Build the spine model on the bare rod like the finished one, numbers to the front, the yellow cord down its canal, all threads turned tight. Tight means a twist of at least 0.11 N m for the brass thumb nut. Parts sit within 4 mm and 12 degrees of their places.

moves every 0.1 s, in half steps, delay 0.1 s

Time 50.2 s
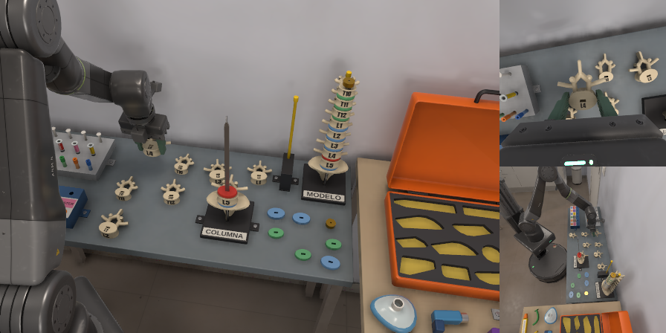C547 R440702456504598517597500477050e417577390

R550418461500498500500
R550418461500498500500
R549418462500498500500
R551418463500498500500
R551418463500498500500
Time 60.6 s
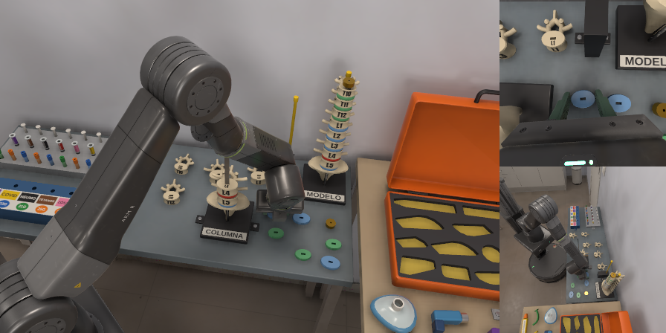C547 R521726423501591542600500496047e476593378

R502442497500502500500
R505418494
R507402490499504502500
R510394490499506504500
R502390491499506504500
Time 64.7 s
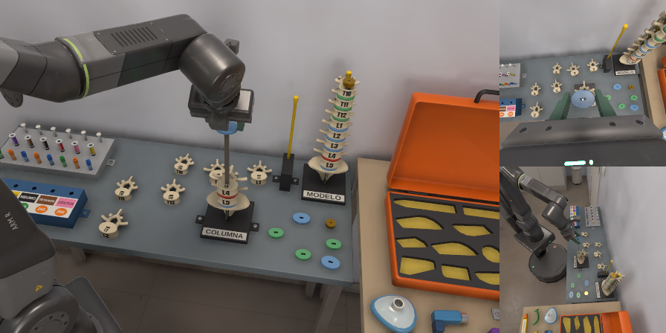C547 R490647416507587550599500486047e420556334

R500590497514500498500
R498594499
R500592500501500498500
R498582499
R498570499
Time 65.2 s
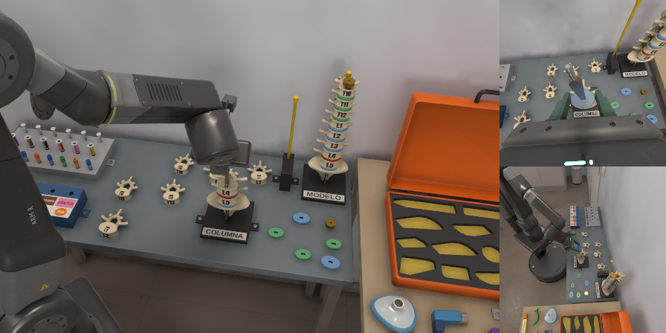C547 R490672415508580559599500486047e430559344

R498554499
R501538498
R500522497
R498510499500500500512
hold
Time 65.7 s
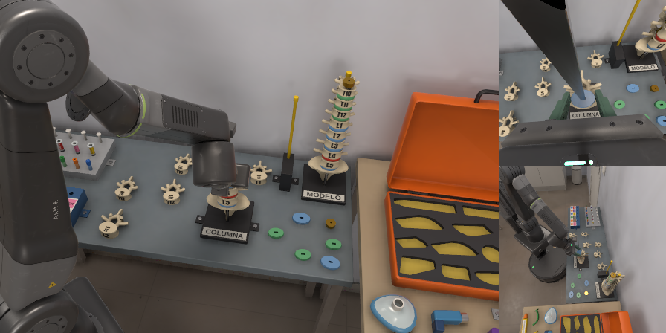C547 R490686415509580559599500486047e439562351

R498500499
hold
hold
hold
hold
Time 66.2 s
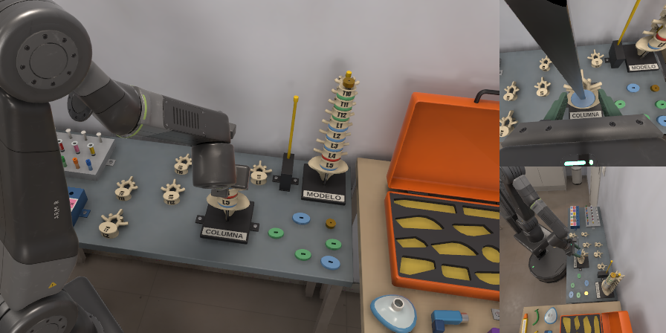C547 R490687415509580559599500486059e439562352

hold
R497496485
R492490468
R485484453
R474480452497498500500
R446486481489492504500
R421494520484488505504
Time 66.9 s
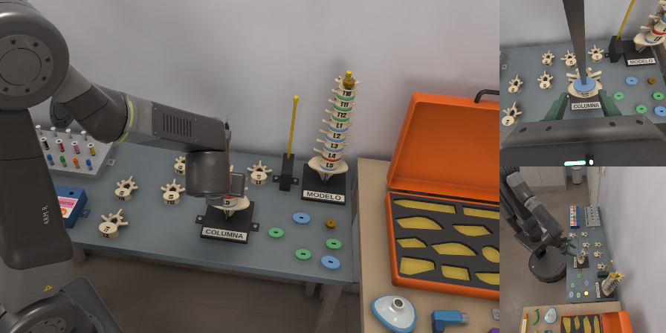C547 R487684406508581559599500486059e434560345

R413504547481486505500
R422512559476486505500
R442530569470490502500
R466546577467492500500
R491558577466494499500
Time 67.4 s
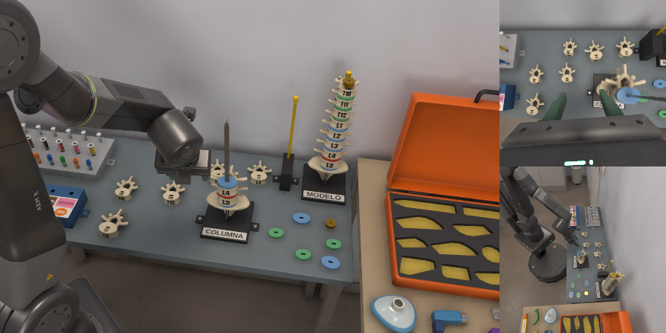C547 R466686418499591541600502497063e427560352

R511564574467496497500
R526564571467496497500
R538560565467496497500
R546556558468496498500
R548550552468494498500
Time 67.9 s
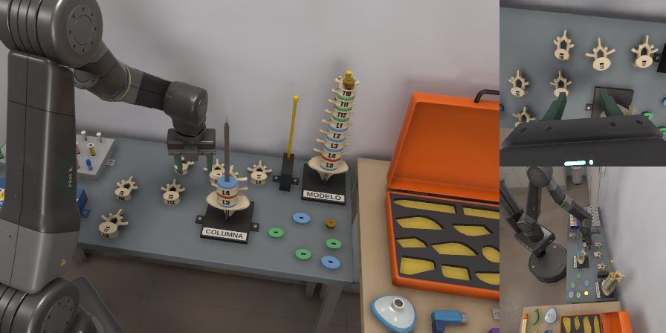C547 R470704439500600508600500502063e434575385

R545542540473496499500
R538532529480496500500
R530520520486496499500
R519512512491498498500
R509506505
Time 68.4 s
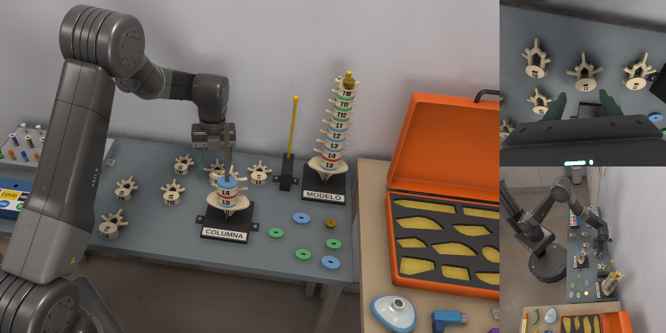C547 R481714450501599484600500507063e442593403

R503500500500500500500
hold
hold
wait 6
R500520497
R501540498
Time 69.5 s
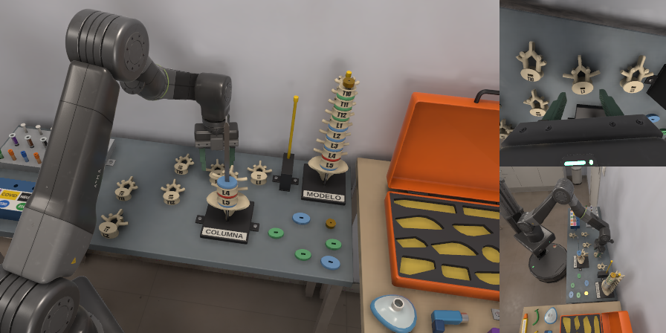C547 R482715451501598483600500507063e443595405

R501544498
R500536497
R500524497
R498514499
hold
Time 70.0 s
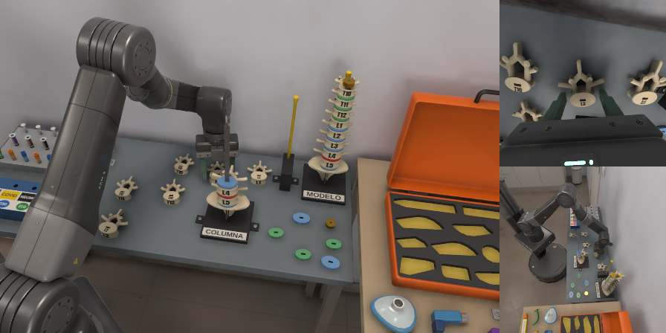C547 R482726451501598483600500507063e444601409

hold
R501498498500498500481
hold
R500498497
hold
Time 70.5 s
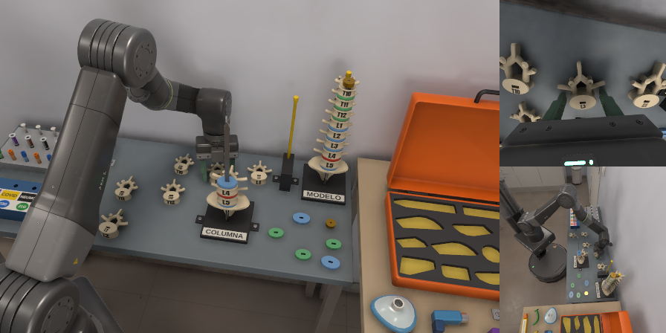C547 R482726451501598482600500508062e444602409

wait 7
R500496497
hold
hold
R501498498
R501496498
R500480497
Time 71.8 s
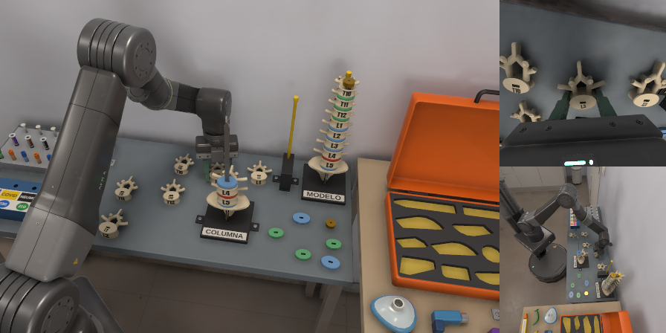C547 R482726451501598482600500508048e444601409

R501458496
R501432488500502500500
R505414481500504500500
R505402474500504500500
R505400471497504500500
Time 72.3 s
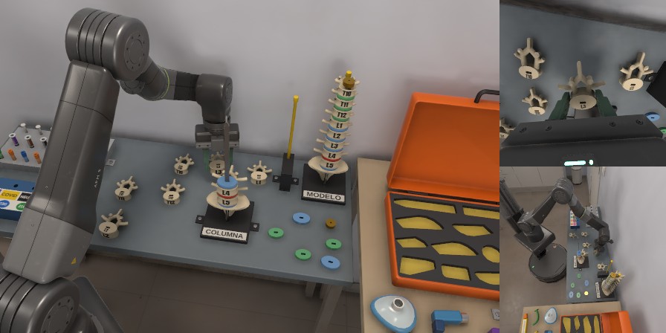C547 R483712449501598483600500506048e443593403

R506400469497504500500
R509400469500506500500
R510400467500506500500
R507402468498504499500
R507402468498504499500
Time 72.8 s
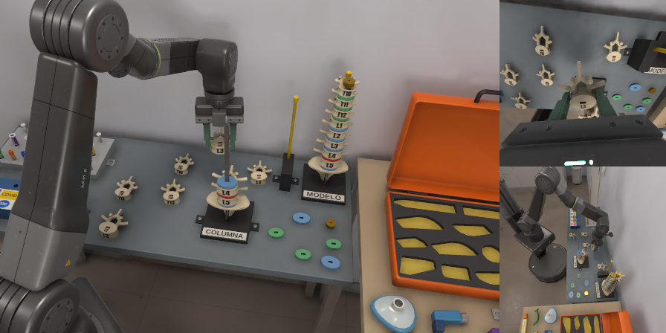C547 R485685441500598482600500502048e439578387

R508402466500506500500
R508402466499506502500
R508402466500506500500
R510402465502508501500
R509404462502508501500
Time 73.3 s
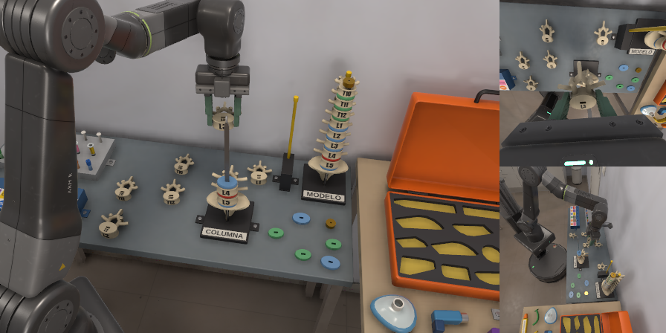C547 R488658433500598482600499496048e436569373

R509412459502508501500
R507420458500510500500
R506436459500510500500
R502452464500508500500
R502466471498506499500
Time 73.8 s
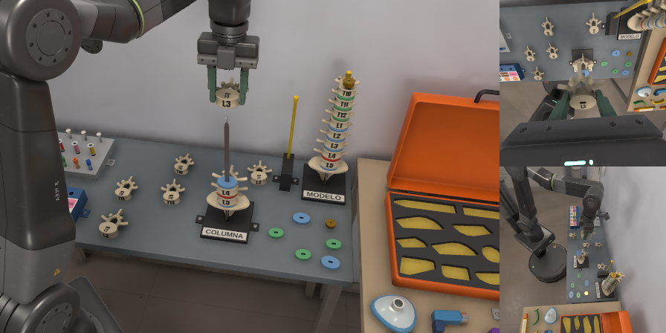C547 R490635422498599483599500488048e433564362

R500478480
R500490490
hold
hold
R498498499
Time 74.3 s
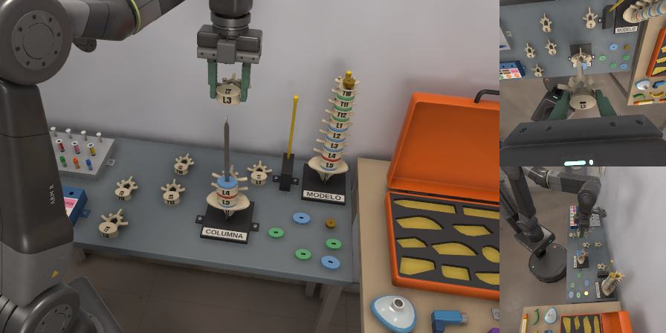C547 R491630418498598483599500485048e432562358

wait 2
R497510488500502500500
R493522480
R493526480
R495524484
R497520490
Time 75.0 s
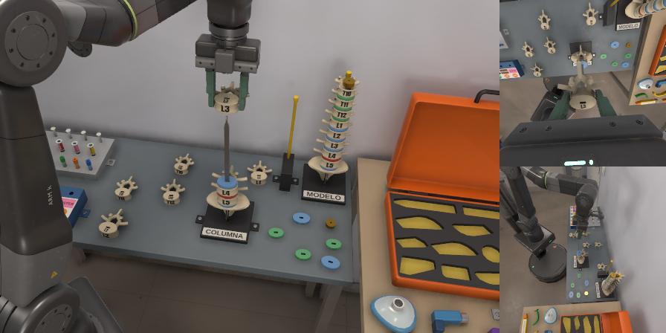C547 R490634415497598483599500484048e431562356

R499518494
R500522497
R500528500504500501500
R500528500517500498500
R498524499529500495500
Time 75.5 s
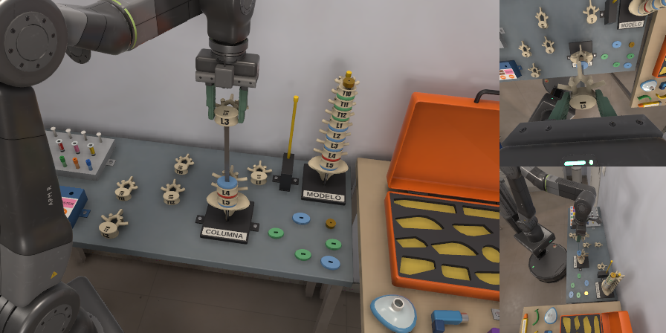C547 R490641414497599484599500484048e431562356

R499520502536500492500
R499522502536500492500
R500522500535500494500
R500522500535500494500
R500522500536500492500
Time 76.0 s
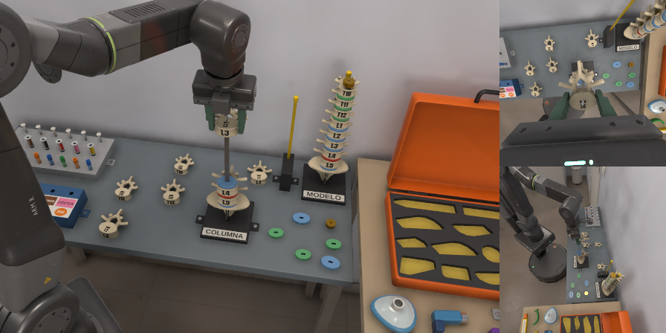C547 R490648415503599516599500484048e426558345

R498522499538500494500
R498520499536500495500
R498522499535500494500
R498528499532500494500
R498538499528500496500
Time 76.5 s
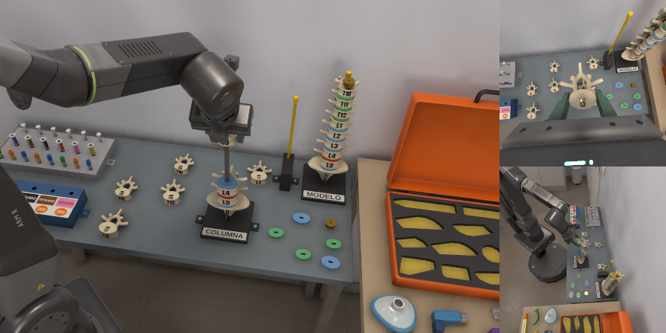C547 R490654415508587550599500484049e421557336

R500564497517500498500
R500590497
R500594497
R498580499
R498562499
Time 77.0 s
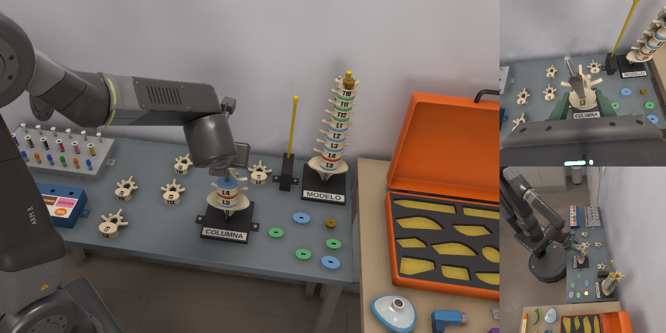C547 R490673415510579561599500484048e430559343

R498546499
R498528499
R498514499500500500512
hold
hold
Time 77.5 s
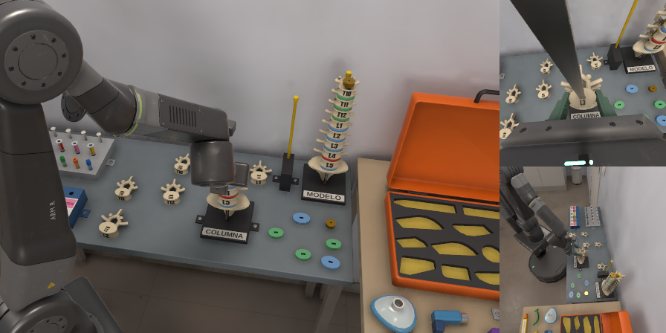C547 R490684415510579561599500484048e438561350

hold
hold
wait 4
R499500502
hold
hold
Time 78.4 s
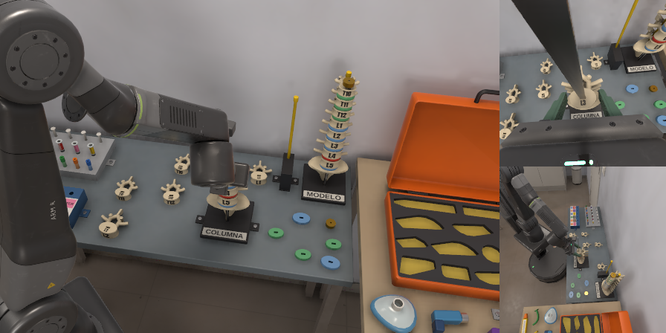C547 R490684416510579561599500484060e438561350

hold
R496494482
R494490465
R495488448498500499500
R502490441497500500500
R529512449492498501500
